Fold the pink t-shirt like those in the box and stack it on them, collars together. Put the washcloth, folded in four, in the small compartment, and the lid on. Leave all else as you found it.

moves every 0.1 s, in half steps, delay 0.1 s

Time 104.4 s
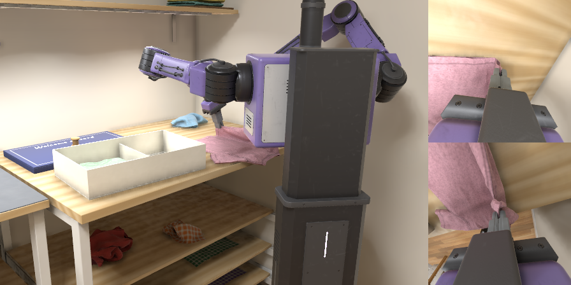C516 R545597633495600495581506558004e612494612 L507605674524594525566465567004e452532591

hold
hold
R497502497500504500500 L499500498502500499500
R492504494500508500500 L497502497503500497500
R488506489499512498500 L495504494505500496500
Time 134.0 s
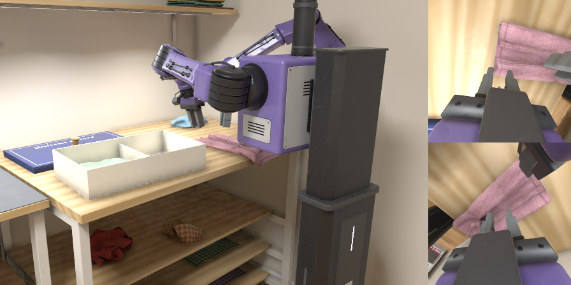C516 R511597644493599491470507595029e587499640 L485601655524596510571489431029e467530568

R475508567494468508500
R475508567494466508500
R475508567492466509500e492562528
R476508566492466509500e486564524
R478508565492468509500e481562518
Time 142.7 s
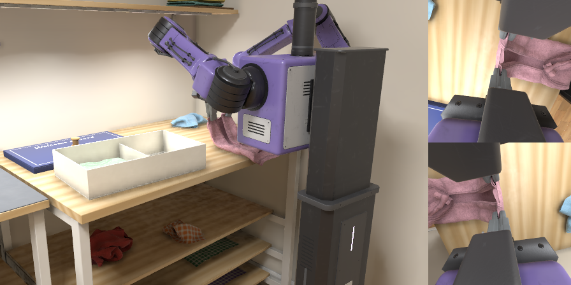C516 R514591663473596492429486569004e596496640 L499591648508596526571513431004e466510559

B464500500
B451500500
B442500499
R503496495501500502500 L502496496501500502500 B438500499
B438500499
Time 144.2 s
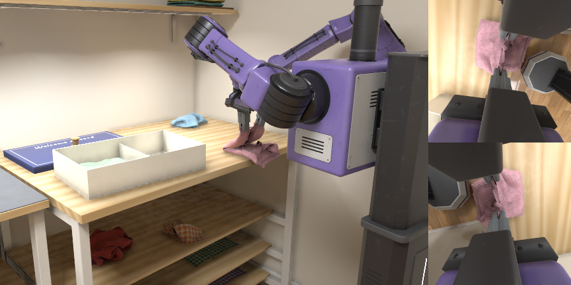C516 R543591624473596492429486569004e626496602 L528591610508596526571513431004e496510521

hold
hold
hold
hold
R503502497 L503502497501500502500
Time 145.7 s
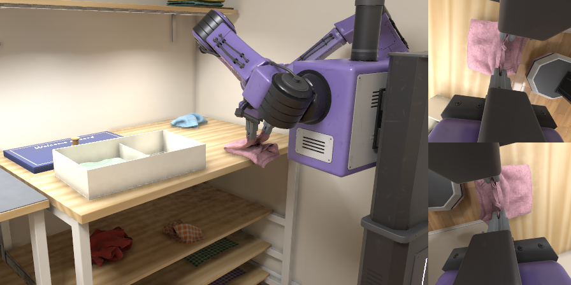C516 R549599621467594499430477568004e629494601 L535599606501594533570523432004e501506523

R516534492506500508500 L516534492508500506500e526494513
R515536493506500508500 L515536490508500506500e524498514
R515534493508500506500 L512534493508500506500
R509532492507500505500 L509532492505500506500
R508528494507500505500 L506528495505500506500
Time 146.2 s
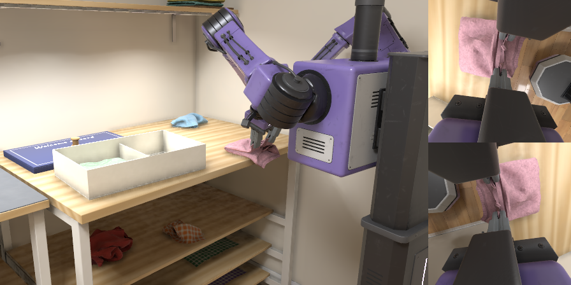C516 R553606619462592503432470567004e628494600 L539606605496592538568530433004e507505526

R506522495504500505500 L506522495504500505500
R506518498 L505518496
R504510499501500502500
hold
hold
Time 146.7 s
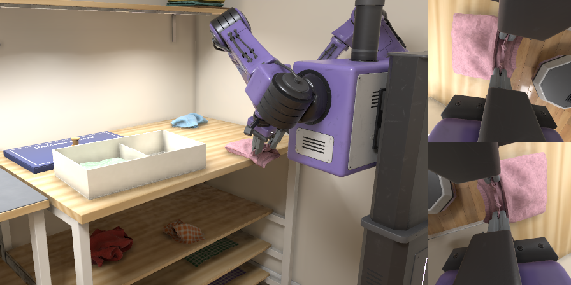C516 R554611619459591506433466566004e625494600 L540611604493591540567534434004e511505528

L500500500
hold
hold
hold
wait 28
R502502499499500498510 L502502499500500500505
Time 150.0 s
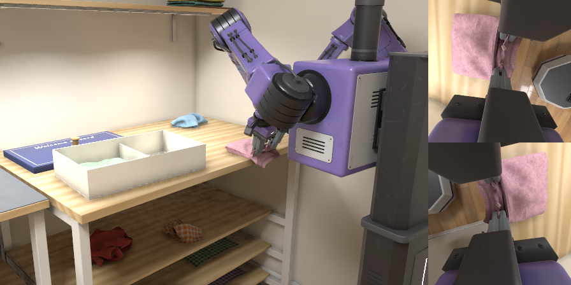C516 R554611619459591506433466566004e625494600 L540611604493591540567534434004e511505528

R505506496497500497513 L505504496497500497513
R510506490494500492500 L511506491495500494500
R514504486490500490500 L514506486490500490500
R518502480487500487500 L520504481487500487500
R524502478486500486507 L522502477486500486507
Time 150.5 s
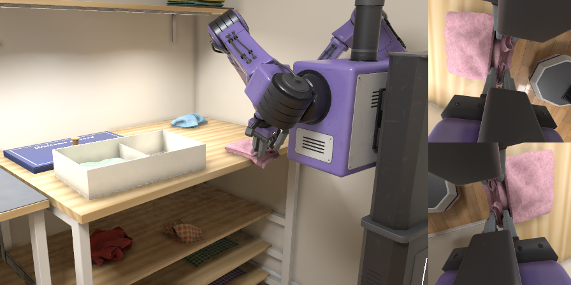C516 R555612617463593503432470567017e626495601 L541612603496592538568530433017e510506528

R525502477486500486500 L524500475485500484500
R524498475486500486506 L524498475486500486506
R522494477487500487500 L524494475487500487500
R524490478488500489509 L522490477488500489509
R523486481490500490500 L519486476490500490500
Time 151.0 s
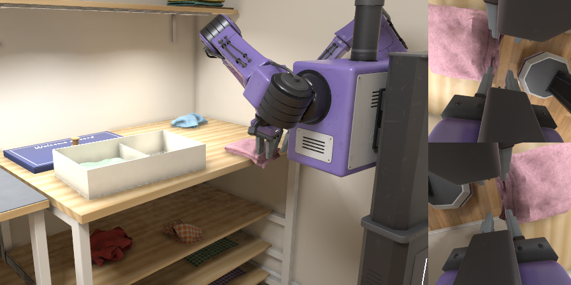C516 R561612612473596493429485569039e629496602 L547612597507596527571515431039e505509527

R522482482491500492511 L516482479492500491511
R519480485494500492500 L513480481495500494500
R515478487496500495506 L510476484496500495506
R514478491497500497500 L510478487
R509478495497500497504 L508480491497500497504
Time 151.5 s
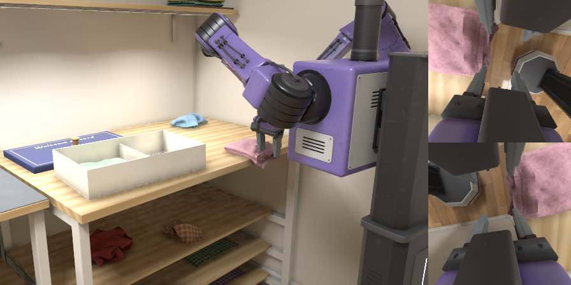C516 R565608609478597488429492570056e633494601 L550608593511597523571508430056e502508525

R507482496 L505484493
R503488497 L502488496
R500492497 L500492497
Le494506499
hold
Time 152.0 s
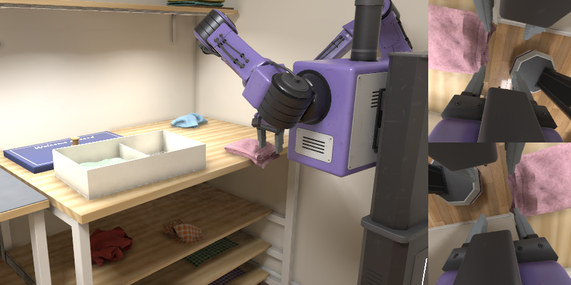C516 R566605608479597487429494570060e635492600 L551605592513597522572506430060e501507523

hold
hold
B499500500
B491500500
B476500500
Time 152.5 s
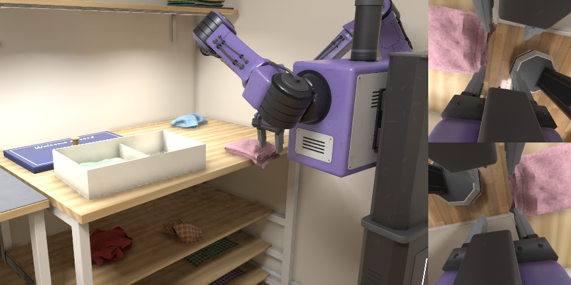C516 R566604608479597487429494570060e636492599 L551605592513597522572506430060e501507523

L502498496500500500500 B460500500
R506494492 L506494492 B449500499
B446500499
B450500499
B462500500
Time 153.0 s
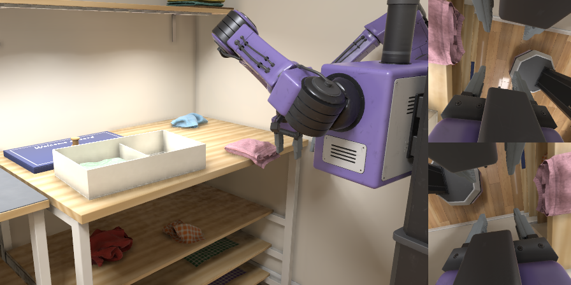C516 R581604590479597487429494570060e648492584 L565604573513597522571506430060e513508507

B479500500
hold
hold
hold
hold
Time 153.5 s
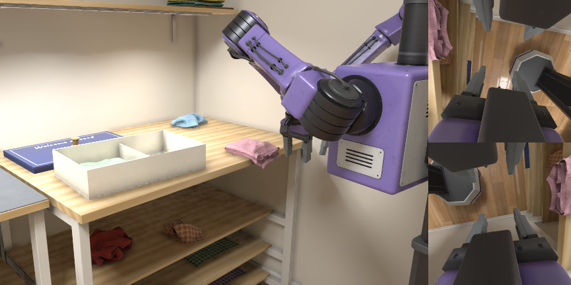C516 R585605584479597487429494570060e654492575 L569605568513597521571506430060e519507499

hold
L498500501503500503500
L492506506506500508503
L489510512512500511500
L487510513515500516503
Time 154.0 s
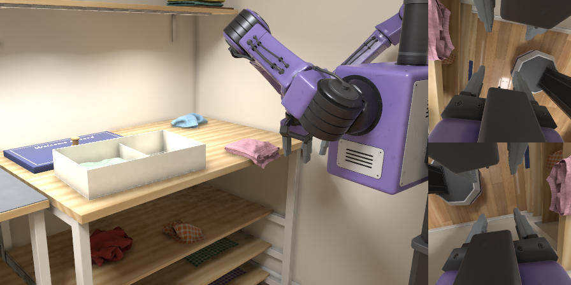C516 R585604584479597487429494570060e654492575 L569605569511597523571509430063e520507499

L484512518521500519500
L481514521525500524503
L478516523526500525500e574466512
L476516525527500527503e581470514
L476514525527500527500e567486515
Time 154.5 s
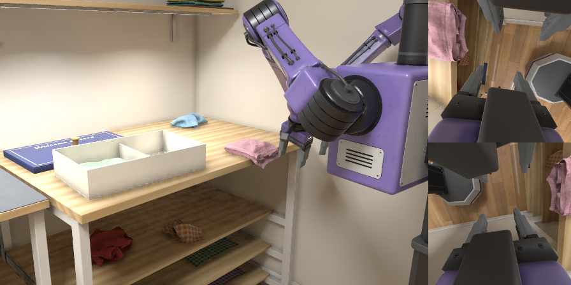C516 R585604584479597487429494570060e654492575 L565608573496592539568531434072e530501501

L478514523527500527503e549500519
L476514522526500528500e525518521
L478514523527500527503e506530523
L479514525527500527500e497540525
L481514524527500527503e490546526
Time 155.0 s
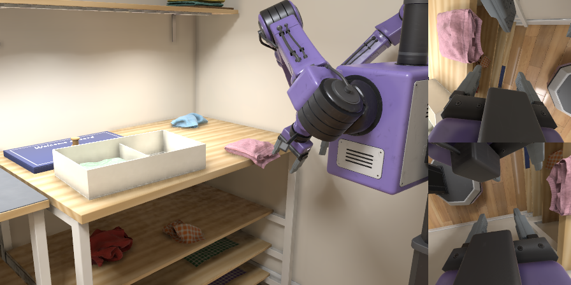C516 R585604584479597487429494570060e654492575 L560611577479582554560554441078e540501505

L481512524527500527500e492552528
L479512522527500527503e489556527
L479512522529500526500e489558524
L479512522527500527503e489564524
L479510522527500527500e489566522
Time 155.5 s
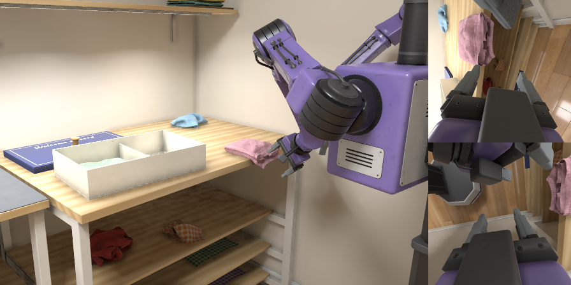C516 R585604584479597487429494570060e654492575 L555614583463562569546577455087e537512511

L482510522527500527504e492572522
L482510520527500527500e492574519
L482510520527500527500e489576514
L484508518525500524500e485576510
L486508514522500521503e480570504
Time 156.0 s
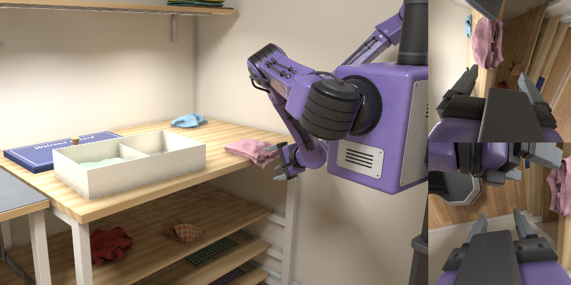C516 R585604584479597487429494570060e654492575 L551617588453539579528592472091e535527515

L490506510518500516500e483560501
L492506506513502513500e486544499
hold
L497502503503500503500
hold
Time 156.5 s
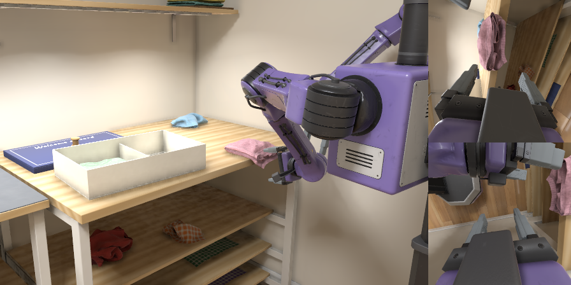C516 R585604584479597487429494570060e654492575 L549618589450525583519597482094e532539516

hold
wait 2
R498502501501500502500
R493506504503500503500
R486514509504500507500
R479522515506500513500e485508507
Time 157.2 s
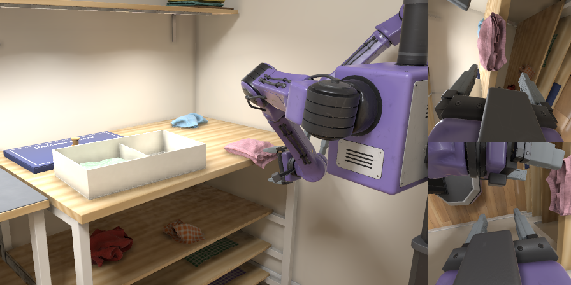C516 R584605584478597487429493570060e654493575 L549618590450525583519597482094e532539516

R471528521511500520500e479510509
R465534526515500524500e474512509
R458536531518500529500e469516512
R455538537521500532500
R455538542526500535500
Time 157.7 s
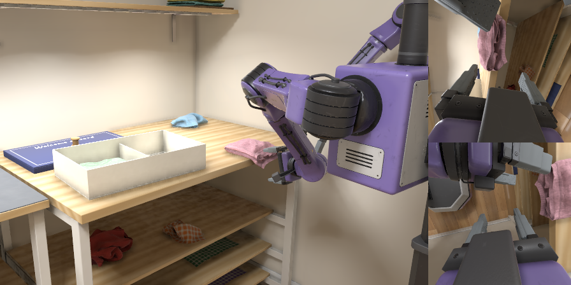C516 R578611589465594494431478569060e649495578 L549618590450525583519597482094e532539516

R456538544530500537500
R457534545534498539500e456532513
R461528544537498539500e455536514
R466522543539498538500e457540514
R473516543540500540500e455542514 L500498500
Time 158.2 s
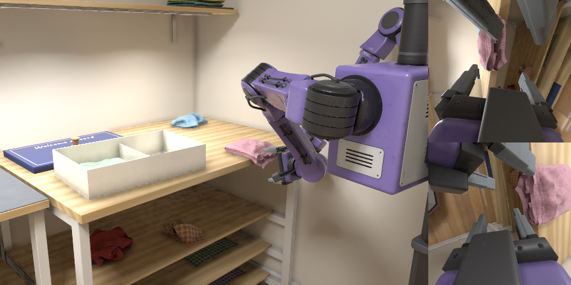C516 R568619598441580513440447560060e641502581 L549618590450525583519597482094e532539516

R479508538540502537500
R488502533540502537500
R494496528539502532500e461544509
R502496522537504532500e462544508
R507492518533506527500e464540503
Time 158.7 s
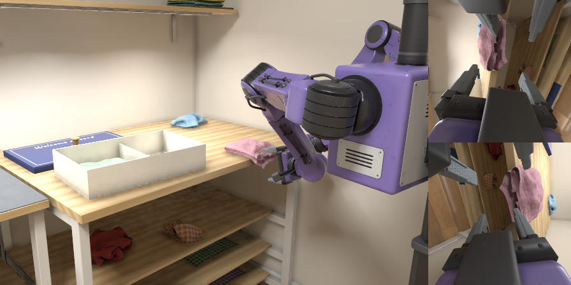C516 R564621606423555532459418540060e633511584 L549618590450525583519597482094e532539516

R511492514529506526500e470540504
R512490511525506521500e477534503
R512490508521506519500e478530502
R511492507517506515500e487524503
R509494505512504511500e487516500
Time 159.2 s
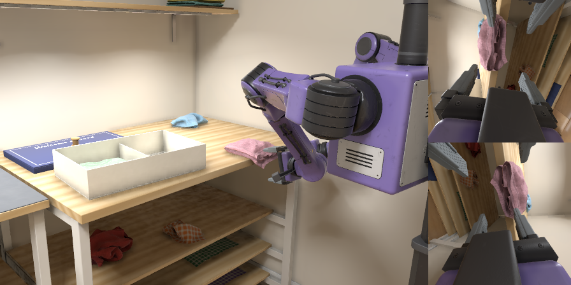C516 R566619609417534544475406524060e626519584 L549618590450525583519597482094e532539516

R508496504508504506500
hold
hold
hold
R496500501500500500534 L498500504
